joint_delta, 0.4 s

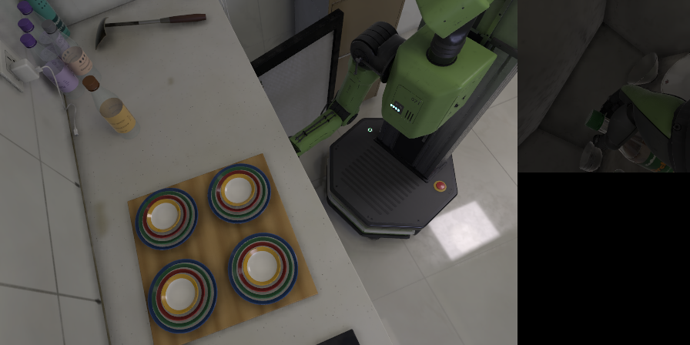R joints -1 8 109 -20 102, 590 -178 202, 80 60 0, 60 -80 -8, 35, tips 15 21 124, 24 70 126, 6 72 125, -10 40 66. Torso joints 332. Base. Camera 714 230 1254, -19 -38 -90, -75 65 -11

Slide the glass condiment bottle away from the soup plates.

R500500500500500485t500507500i500490500m500492500r500500500 B500500500
